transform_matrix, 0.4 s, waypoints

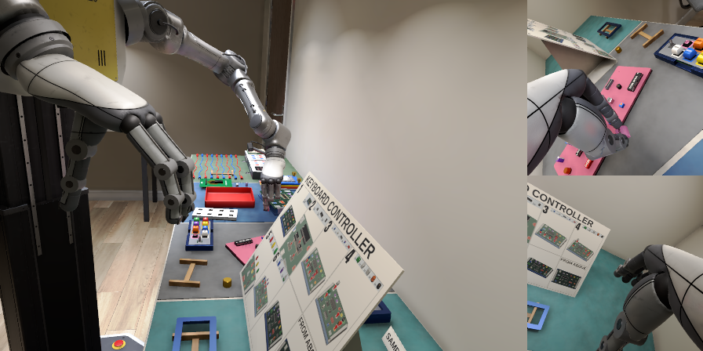R 626 -259 342, 4 2 -100, 91 41 5, 104, tips 9 -10 133, 25 112 135, 7 113 135, -11 113 131. L 403 409 82, 3 -3 -100, -47 88 -4, 3, tips 16 -35 135, 17 -61 136, 7 -47 73, -11 -44 64. Base. Camera 927 -482 480, -50 82 -28, 84 53 6
right matrix: -0.408 0.912 0.043 0.626 0.913 0.407 0.021 -0.259 0.002 0.048 -0.999 0.342; gripper: 0.104; thumb: 0.009 -0.010 0.133; index: 0.025 0.112 0.135; middle: 0.007 0.113 0.135; ring: -0.011 0.113 0.131
left matrix: -0.881 -0.473 0.031 0.403 -0.473 0.880 -0.031 0.409 -0.012 -0.042 -0.999 0.082; gripper: 0.003; thumb: 0.016 -0.035 0.135; index: 0.017 -0.061 0.136; middle: 0.007 -0.047 0.073; ring: -0.011 -0.044 0.064
base: 0.000 0.000 0.000

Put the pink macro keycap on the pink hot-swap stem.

right matrix: -0.408 0.912 0.043 0.625 0.913 0.407 0.023 -0.259 0.003 0.049 -0.999 0.343
left matrix: -0.983 0.182 -0.012 0.379 0.183 0.982 -0.050 0.361 0.003 -0.051 -0.999 0.084; gripper: 0.000; thumb: 0.016 -0.042 0.133; index: 0.018 -0.054 0.134; ring: -0.011 -0.044 0.065
